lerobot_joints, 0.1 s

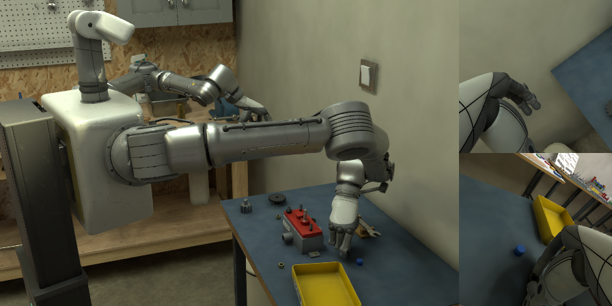R joints 87 53 -116 75 -69 94 -2, 543 -346 3, -6 -3 -100, -85 -52 7, 3, tips 18 37 122, 19 64 123, 7 48 68, -11 46 60. L joints 73 61 -67 130 55 -74 70, 605 127 182, 0 0 -100, -95 31 0, 67, tips 12 -9 134, 26 -92 136, 6 -93 136, -11 -44 71. Torso joints 706. Base. Camera -232 -1016 692, 50 78 -37, 83 -55 -4
{"right_j1.pos": 86.9, "right_j2.pos": 52.8, "right_j3.pos": -115.8, "right_j4.pos": 75.1, "right_j5.pos": -69.5, "right_j6.pos": 93.7, "right_j7.pos": -1.5, "right_grip.pos": 3, "right_thumb_x.pos": 17.5, "right_thumb_y.pos": 37.2, "right_thumb_z.pos": 121.7, "right_index_x.pos": 18.6, "right_index_y.pos": 64.3, "right_index_z.pos": 123.3, "right_middle_x.pos": 7.3, "right_middle_y.pos": 48.2, "right_middle_z.pos": 67.7, "right_ring_x.pos": -10.7, "right_ring_y.pos": 46.4, "right_ring_z.pos": 59.8, "left_j1.pos": 72.6, "left_j2.pos": 61.5, "left_j3.pos": -67.0, "left_j4.pos": 129.5, "left_j5.pos": 54.7, "left_j6.pos": -74.2, "left_j7.pos": 69.7, "left_grip.pos": 64, "left_thumb_x.pos": 11.8, "left_thumb_y.pos": -9.3, "left_thumb_z.pos": 134.0, "left_index_x.pos": 26.1, "left_index_y.pos": -91.9, "left_index_z.pos": 135.8, "left_middle_x.pos": 6.5, "left_middle_y.pos": -92.7, "left_middle_z.pos": 135.7, "left_ring_x.pos": -10.9, "left_ring_y.pos": -43.7, "left_ring_z.pos": 71.1, "t1.pos": 706.1, "forward.pos": 0.0, "left.pos": 0.0, "turn_left.pos": 0.0}

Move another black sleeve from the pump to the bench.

{"right_j1.pos": 86.8, "right_j2.pos": 52.8, "right_j3.pos": -115.8, "right_j4.pos": 75.1, "right_j5.pos": -69.5, "right_j6.pos": 93.7, "right_j7.pos": -1.5, "right_grip.pos": 0, "right_thumb_x.pos": 17.5, "right_thumb_y.pos": 37.7, "right_thumb_z.pos": 121.2, "right_index_x.pos": 18.6, "right_index_y.pos": 63.8, "right_index_z.pos": 122.8, "right_middle_x.pos": 7.3, "right_middle_y.pos": 48.2, "right_middle_z.pos": 67.6, "right_ring_x.pos": -10.7, "right_ring_y.pos": 46.4, "right_ring_z.pos": 59.7, "left_j1.pos": 72.6, "left_j2.pos": 61.5, "left_j3.pos": -67.0, "left_j4.pos": 129.5, "left_j5.pos": 54.7, "left_j6.pos": -74.2, "left_j7.pos": 69.7, "left_grip.pos": 64, "left_thumb_x.pos": 12.3, "left_thumb_y.pos": -9.0, "left_thumb_z.pos": 134.0, "left_index_x.pos": 26.1, "left_index_y.pos": -92.1, "left_index_z.pos": 135.8, "left_middle_x.pos": 6.5, "left_middle_y.pos": -92.8, "left_middle_z.pos": 135.7, "left_ring_x.pos": -10.9, "left_ring_y.pos": -43.9, "left_ring_z.pos": 70.8, "t1.pos": 706.0, "forward.pos": 0.0, "left.pos": 0.0, "turn_left.pos": 0.0}
